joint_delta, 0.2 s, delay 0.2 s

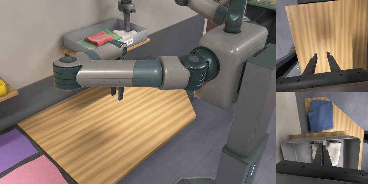R joints 105 11 -105 45 -70 93 -45, 784 -138 389, -3 1 -100, -97 23 3, 3. L joints 98 55 -104 133 84 -81 -12, 467 255 242, 7 0 -100, 100 0 7, 42. Torso joints 807. Base. Camera -373 998 1015, 57 -60 -56, -73 -68 0

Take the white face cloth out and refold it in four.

R495470502438484495411502 L500500500500500500499500 B500500500
